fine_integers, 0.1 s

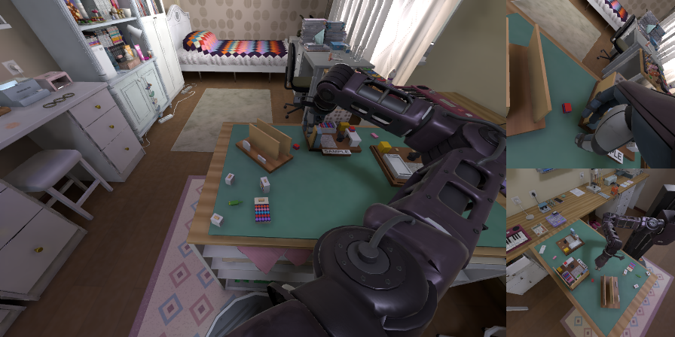R 386 -498 146, -5 4 -100, 70 -71 -6, 22, tips 12 22 104, 20 56 105, 5 57 105, -8 34 55, -18 33 50. Base. Head -38 46. Camera 116 -49 471, 54 -43 -72, -62 -79 0
38579,-49842,14611,-28584,-11692,508,2199,1248,2196,10431,2013,5641,10525,507,5669,10535,-816,3356,5519,-1799,3254,4979,0,0,0,-6646,8036

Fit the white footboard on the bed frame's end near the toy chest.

38233,-50401,14455,-28551,-11680,375,2197,1261,2198,10432,2027,5714,10563,501,5727,10527,-845,3358,5608,-1774,3256,5053,2268,2548,-22,-6646,8037
